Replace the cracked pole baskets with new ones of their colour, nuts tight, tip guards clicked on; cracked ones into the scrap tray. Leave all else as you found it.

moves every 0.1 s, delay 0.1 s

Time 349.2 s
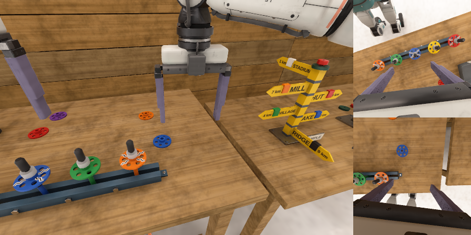C534 R509560338500600500600500508128e570506297 L417545318500600500400500492128e386494251 E495534

hold
E509501
E533505
E566510
E599514
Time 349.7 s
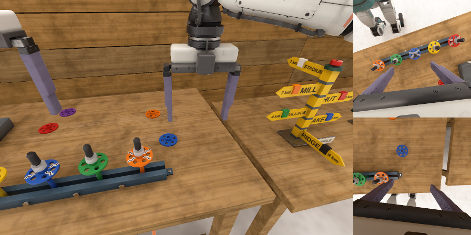C535 R513560337500600500600500503128e573506294 L420545322500600500400500497128e387494256 E498535

E623518
E633519
E629518
E609516
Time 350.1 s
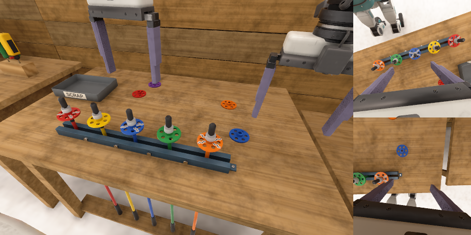C539 R562559320500600500590500457128e595504253 L472544348500600500410500543128e413493305 E525539

E577511
hold
hold
hold
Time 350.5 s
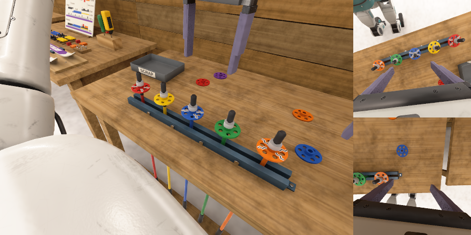C542 R592557289500600500566500425128e597503215 L521543350500600500434500575128e449492334 E548542

hold
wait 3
R500498500 L500498500
R500493500e500493500 L500493500e500493500
R500485500e500484500 L500485500e500484500
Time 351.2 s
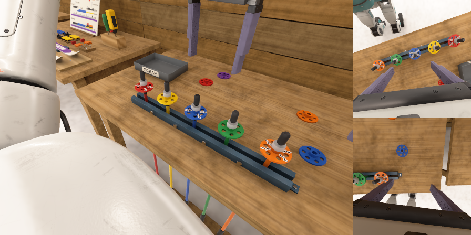C542 R593557288500600500565500424128e597503214 L522542350500600500435500576128e451491334 E549542

R500478500e500479500 L500478500e500479500
R500474500e499477501 L500474500e501477499
R500476500e499478500 L500476500e501478499
R500479500e500479500 L500479500e500480500
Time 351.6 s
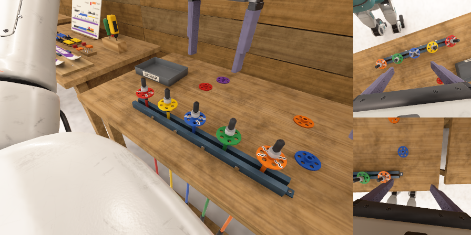C542 R593556288500600500566500424128e597502214 L522541350500600500435500576128e451491334 E549542

R500480500e500480500 L500480500e500480500
R500481500e500480500 L500481500e500480500
R500483500e501481500 L500484500e499481501
R500489500e502485499 L500490500e499485502
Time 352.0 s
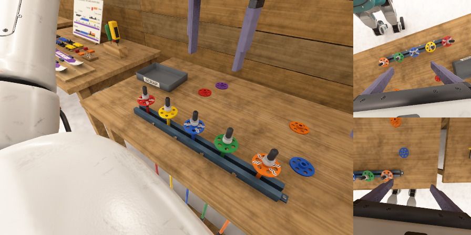C542 R593556288500600500566500424128e596502214 L522541350500600500435500576128e451491334 E549542

hold
hold
hold
hold
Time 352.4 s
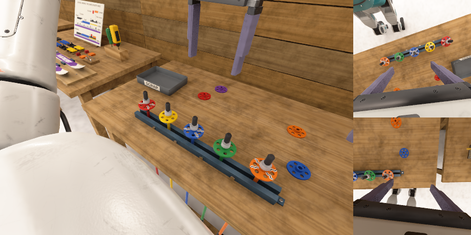C542 R593558288500600500565500424128e597503214 L522543350500600500435500576128e451492335 E549542

hold
B500500501
B500500506
B500500513
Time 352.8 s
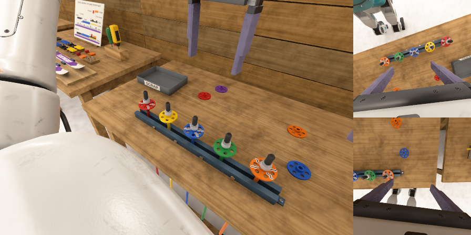C542 R593558288500600500565500424128e597503213 L522543350500600500435500576128e451492335 E549542

B500500520
B500500526
L499500500 B500500533
R499500501 B500500540
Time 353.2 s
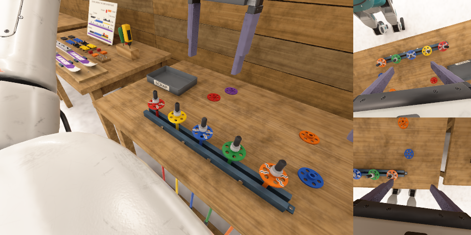C542 R593558288500600500566500424128e597503212 L522543350500600500435500576128e452492335 E549542

R499500501 B500500546
B500500552
B500500557
L499499500 B500500562
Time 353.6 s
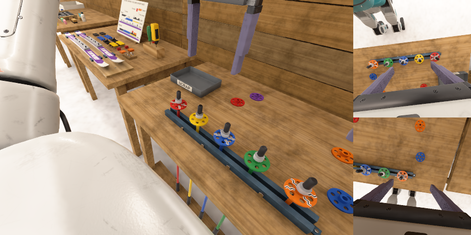C542 R593558288500600500566500424128e597503211 L522543350500600500435500576128e453492335 E549542

B500500566
B500500570
B500500574
R499500501 B500500577
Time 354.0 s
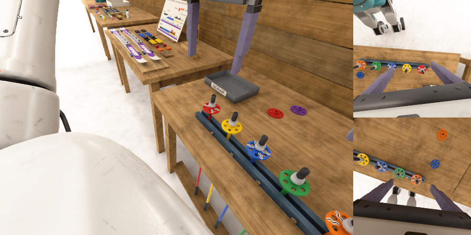C542 R593558288500600500566500424128e597503214 L522543350500600500435500576128e450492334 E549542

B500500579
L499500500 B500500581
B500500582
B500500583
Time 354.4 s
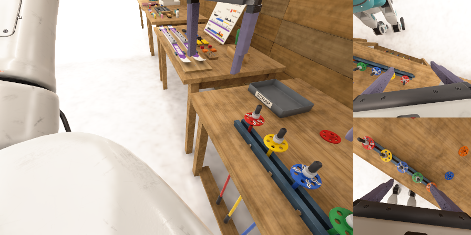C542 R593558288500600500565500424128e596503211 L522543350500600500435500576128e454492336 E549542

L500500500 B500500583
B500500582
B500500581
B500500579
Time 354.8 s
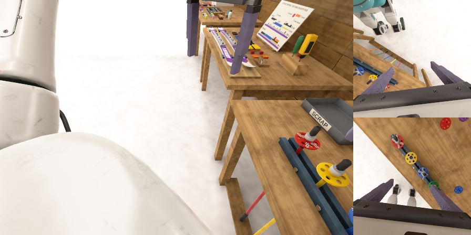C542 R593558288500600500566500424128e596503211 L522543350500600500435500576128e453492336 E549542

B500500577
B500500574
B500500571
B500500567
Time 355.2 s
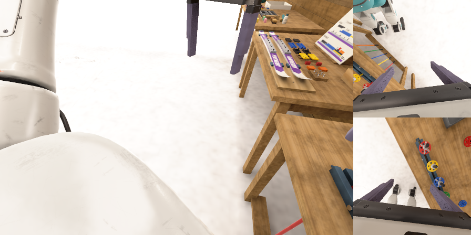C542 R593558288500600500566500424128e597503214 L522543350500600500435500576128e450492334 E549542

B500500562
R501500499 L501500500 B500500557
B500500552
B500500546
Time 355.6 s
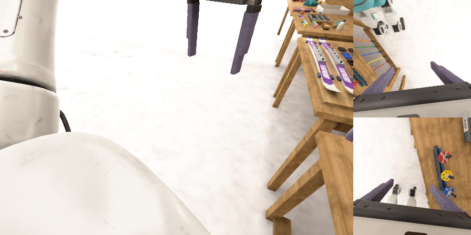C542 R593558288500600500566500424128e597503212 L522543350500600500435500576128e452492335 E549542

B500500540
B500500533
B500500527
L501500499 B500500520
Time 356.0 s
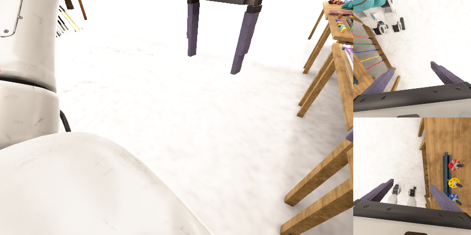C542 R593558288500600500566500424128e597503213 L522543350500600500435500576128e451492335 E549542

B500500513
R501500499 B500500506
L501500500 B505500502
B518500500
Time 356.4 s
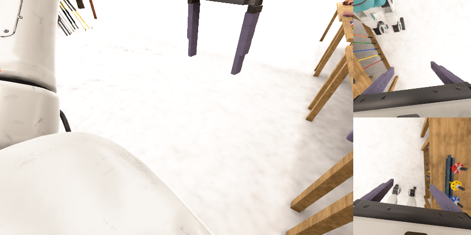C542 R593558288500600500565500424128e597503214 L522543350500600500435500576128e450492334 E549542

B533500500
B546500501
B554500501
B555500501
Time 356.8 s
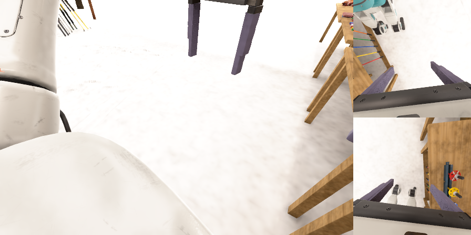C542 R593558288500600500565500424128e595503212 L522543350500600500435500576128e448492333 E549542

B551500501
B543500501
B530500500
B514500500
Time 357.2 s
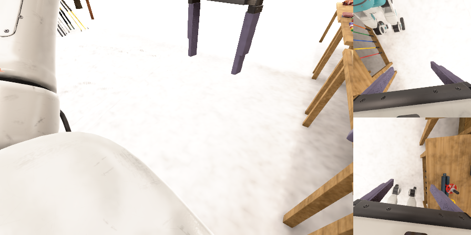C542 R593558288500600500566500424128e595503212 L522543350500600500435500576128e449491333 E549542

R498498498 B502500498
B498500494
B499500488
B500500483
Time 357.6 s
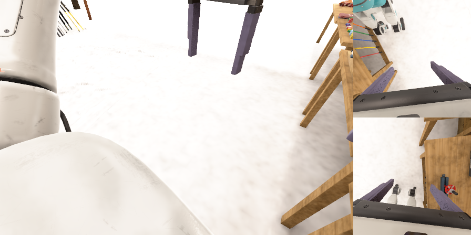C542 R593557288500600500566500424128e597503214 L522543350500600500435500576128e451492335 E549542

B501500477
R500500499 B501500472
L501500499 B500500467
B500500462
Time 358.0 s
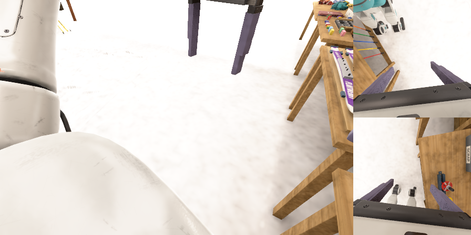C542 R593558288500600500566500424128e597503215 L522543350500600500435500576128e449492334 E549542

B500500456
B500500451
R501500499 B500500447
B500500443
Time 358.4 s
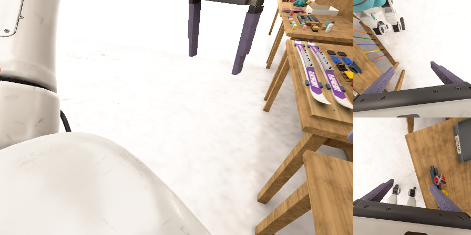C542 R593558288500600500565500424128e597503213 L523543350500600500435500576128e451491334 E549542

B500500439
B500500436
L501499500 B500500432
B500500429
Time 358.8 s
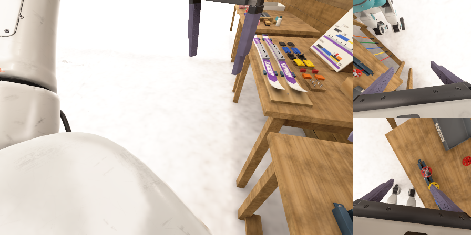C542 R593558287500600500566500424128e597503216 L523543350500600500435500576128e448491333 E549542

B500500426
B500500423
B500500421
B500500419
